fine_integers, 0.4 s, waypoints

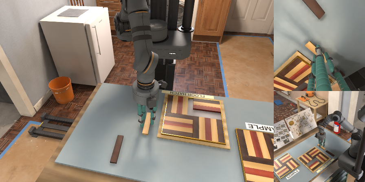R 506 23 32, 0 0 -100, -2 -100 0, 35. Base. Camera 1062 117 667, -75 -17 -64, -19 98 -4
50588,2294,3235,31374,-310,-74,3544,0,0,0

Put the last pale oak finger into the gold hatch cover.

49662,4885,6135,31331,1965,-32,2574,-5,13,1
